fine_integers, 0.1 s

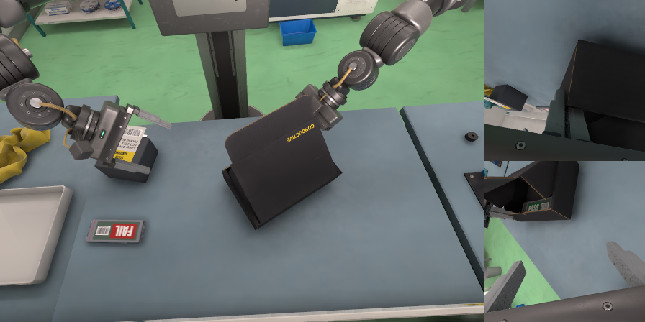R 589 -127 174, 0 71 -70, 63 -55 -55, 106. L 518 200 89, 24 -66 -72, 87 47 -14, 3. Base. Camera 879 79 614, -48 -2 -88, 5 100 -5
58912,-12699,17354,-22399,-7968,-3364,10630,51771,19981,8878,12025,21650,-6619,259,0,0,0

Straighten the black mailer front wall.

58928,-12720,17375,-22394,-7968,-3364,10630,51618,18872,10966,13091,21693,-8375,0,9,0,3
